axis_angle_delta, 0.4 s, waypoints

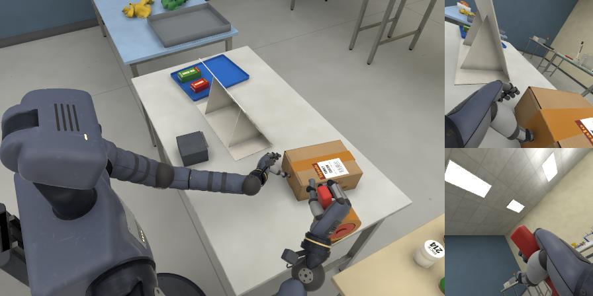R 546 -146 436, 36 92 18, 66 -39 65, 0, tips -4 19 122, 20 36 76, 5 31 75, -8 22 72, -18 23 77. L 711 137 63, 84 -21 -50, -24 -97 0, 85, tips 15 3 124, 21 -96 126, 4 -97 125, -13 -97 122, -27 -95 107. Base. Camera 145 -411 1024, 32 59 -75, 86 -50 -3

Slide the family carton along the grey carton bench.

right position: 0.0 0.0 0.1; rotation: -0.93 -0.35 0.06 0.5; thumb: -0.4 0.6 -0.1; index: 0.0 -0.1 -0.4; middle: 0.0 0.0 -0.3; ring: 0.0 0.0 -0.3; little: 0.3 0.1 0.0
left position: 3.1 0.3 0.0; rotation: -0.03 0.08 1.00 0.5; gripper: 8.2; thumb: 0.5 -0.3 0.1; index: 0.0 -0.1 -0.1; middle: 0.0 0.0 0.0; ring: 0.0 0.0 0.0; little: -0.1 -0.3 -0.2
base: 0.0 0.0 0.0
